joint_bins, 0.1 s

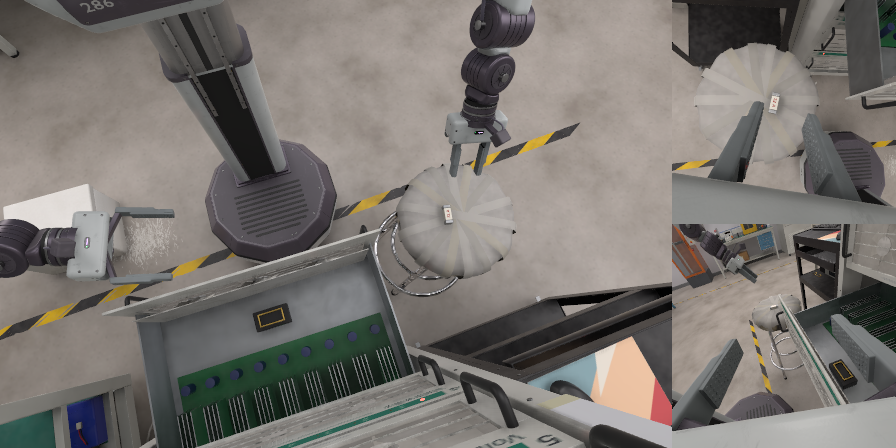R joints 40 68 -96 111 3 27 -142, 354 -137 1013, 21 94 -28, 98 -21 1, 104. L joints -22 80 -37 98 2 -7 -110, 347 486 878, 55 -12 -83, -23 -97 -1, 44. Torso joints 901. Camera 570 112 1649, -25 8 -97, 30 95 0

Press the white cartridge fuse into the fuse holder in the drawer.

128 128 128 128 128 128 128 255 131 127 129 127 122 128 131 108 128
